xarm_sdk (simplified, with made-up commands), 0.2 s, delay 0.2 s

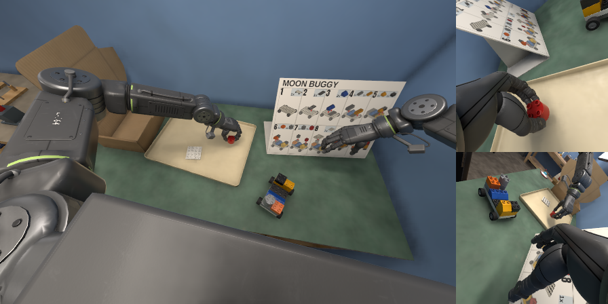R 469 -289 138, 0 0 -100, -11 99 0, 80, tips 13 -7 104, 18 85 106, 3 85 106, -11 86 102, -23 82 89. L 495 89 58, 0 0 -100, -47 88 0, 24, tips 12 -19 104, 20 -56 105, 6 -57 105, -8 -34 49, -18 -33 44. Camera 120 15 581, 50 12 -86, 23 -97 0
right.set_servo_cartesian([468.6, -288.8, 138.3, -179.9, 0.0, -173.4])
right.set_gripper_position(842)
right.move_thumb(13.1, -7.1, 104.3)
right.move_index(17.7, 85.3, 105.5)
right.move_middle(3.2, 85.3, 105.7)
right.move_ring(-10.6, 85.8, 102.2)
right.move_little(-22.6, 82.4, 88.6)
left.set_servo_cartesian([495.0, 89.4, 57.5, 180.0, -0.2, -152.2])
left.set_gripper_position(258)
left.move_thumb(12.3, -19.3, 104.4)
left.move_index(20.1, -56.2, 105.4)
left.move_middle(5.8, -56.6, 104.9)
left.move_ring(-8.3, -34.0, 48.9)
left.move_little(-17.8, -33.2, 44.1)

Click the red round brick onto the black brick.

right.set_servo_cartesian([468.6, -289.0, 138.3, -179.9, 0.0, -173.4])
right.set_gripper_position(843)
right.move_thumb(13.1, -7.3, 104.6)
right.move_index(17.7, 86.0, 105.5)
right.move_middle(3.2, 85.5, 105.7)
right.move_ring(-10.7, 86.0, 102.2)
right.move_little(-23.3, 85.3, 86.8)
left.set_servo_cartesian([430.4, -11.6, 92.3, 179.8, -1.0, -168.4])
left.set_gripper_position(103)
left.move_thumb(14.9, -46.2, 95.3)
left.move_index(18.0, -42.5, 101.3)
left.move_middle(5.1, -43.6, 99.8)
left.move_ring(-8.3, -34.7, 47.6)
left.move_little(-17.8, -34.0, 43.6)
